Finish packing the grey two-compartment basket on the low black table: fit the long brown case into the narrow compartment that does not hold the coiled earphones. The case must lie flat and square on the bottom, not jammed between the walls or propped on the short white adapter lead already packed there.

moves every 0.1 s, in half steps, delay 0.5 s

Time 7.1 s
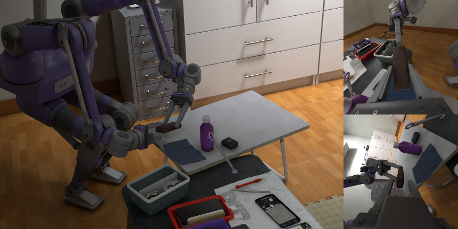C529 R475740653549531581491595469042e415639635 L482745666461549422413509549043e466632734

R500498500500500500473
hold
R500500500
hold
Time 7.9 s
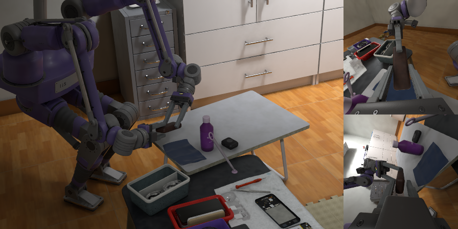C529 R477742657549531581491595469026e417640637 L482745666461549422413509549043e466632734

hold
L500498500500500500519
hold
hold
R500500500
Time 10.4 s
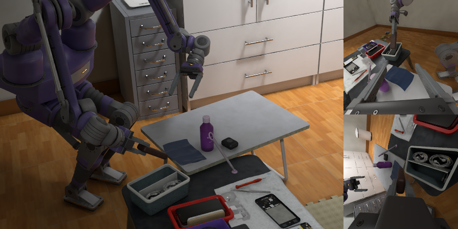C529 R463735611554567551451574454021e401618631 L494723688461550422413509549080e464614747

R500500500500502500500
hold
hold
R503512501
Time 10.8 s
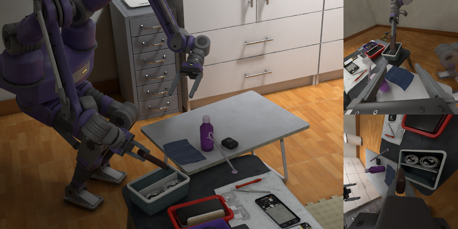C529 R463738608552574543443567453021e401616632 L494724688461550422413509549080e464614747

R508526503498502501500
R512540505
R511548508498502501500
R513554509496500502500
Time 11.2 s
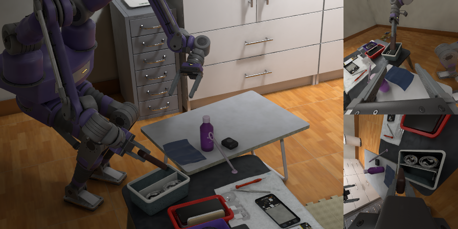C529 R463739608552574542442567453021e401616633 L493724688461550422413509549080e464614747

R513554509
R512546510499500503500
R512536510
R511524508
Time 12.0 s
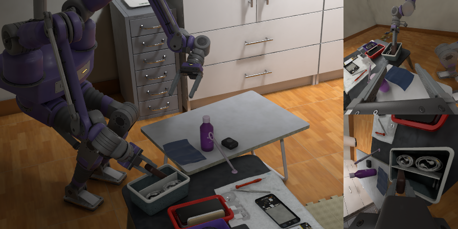C529 R468756611551576540440565452021e407629630 L493724688461550422413509549080e464614747

R500500500500500500532
hold
hold
hold
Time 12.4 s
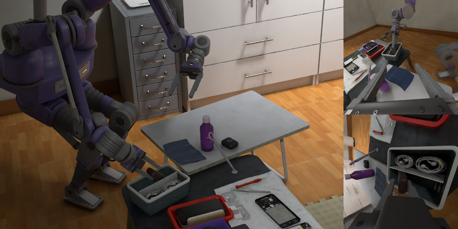C529 R469759612551577539440564452041e408632630 L493724688461550422413509549080e464614747

R500502500
R498516501498500505500
R497530499495498512500
R494538496489498514500
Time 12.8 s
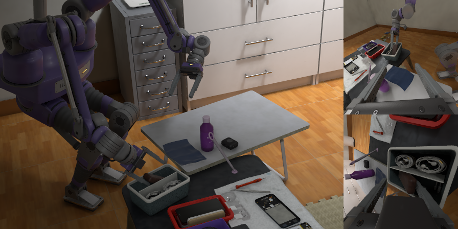C529 R470759612551577539440564452080e408632630 L493724688461550422413509549080e464614747

R490542494487500515500
R492542493486500518500
R495538494485500519500
R493530495486500516500
R494522496487500515500
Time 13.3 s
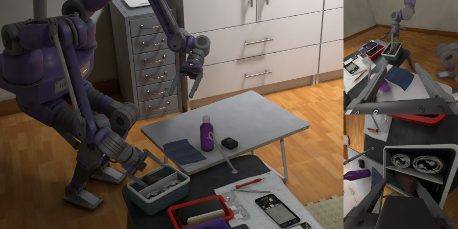C529 R469764612546581537437559450080e409634631 L494724688461550422413509549080e464614747

R496514495489500514500
R496508495490500512500
R496504495491500509500
R496502495495500507500
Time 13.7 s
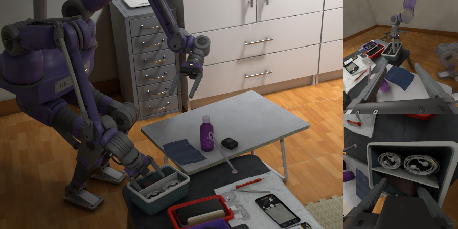C529 R467773610535589528430545444080e412637632 L494724688461550422413509549080e464614747

R494500496498500505500
R495500498
hold
R499500498
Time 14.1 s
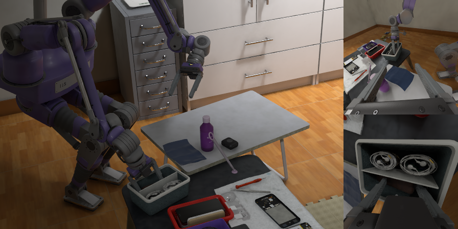C529 R466776610526594521427533441080e414637635 L493724688461550422413509549080e464614747

hold
hold
R499482498
R496460495
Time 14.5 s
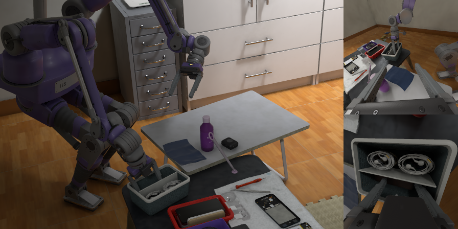C529 R465776609523595519426530440080e415637635 L493724688461549422413509549080e464614747

R491438491
R492422488
R494410483504500494500
R496404478509500487500
R499412471514500482500
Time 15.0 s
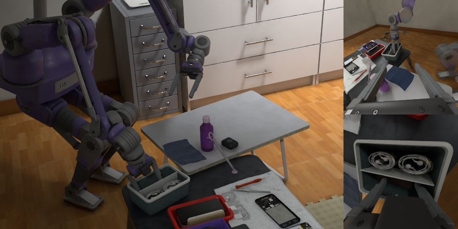C529 R465773608523595519426530440080e415635635 L494724688461550422413509549080e464614747

R503426470515500481500
R505446473513500485500
R506466481508500489500
R504484489
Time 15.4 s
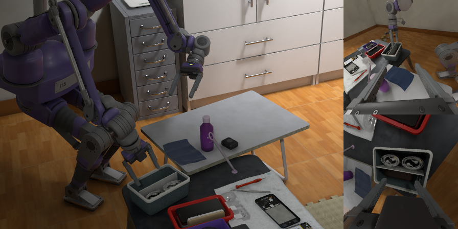C529 R463755605526594521427534441080e410621637 L493724688461549422413509549080e464614747

hold
hold
hold
hold
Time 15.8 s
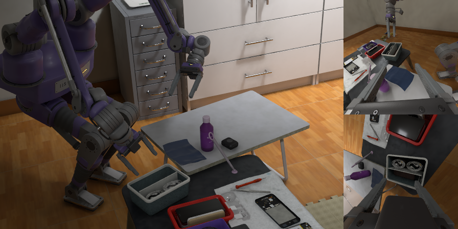C529 R464740599537588530431548445080e403613636 L493724688461549422413509549080e464614747

hold
hold
hold
hold
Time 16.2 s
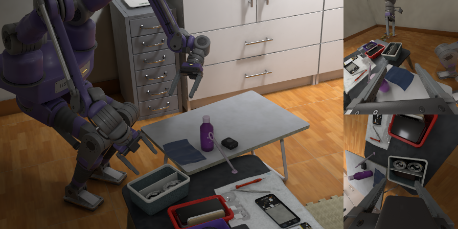C529 R464739598538587531432549445080e402613635 L493724688461550422413509549080e464614747

hold
hold
hold
hold
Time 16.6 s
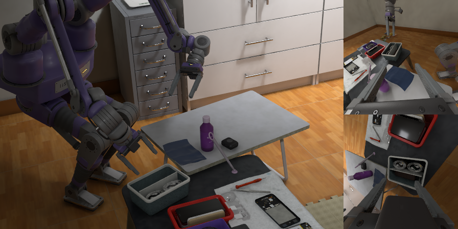C529 R464739598538587530432549445080e402613635 L493724688461550422413509549080e464614747

done
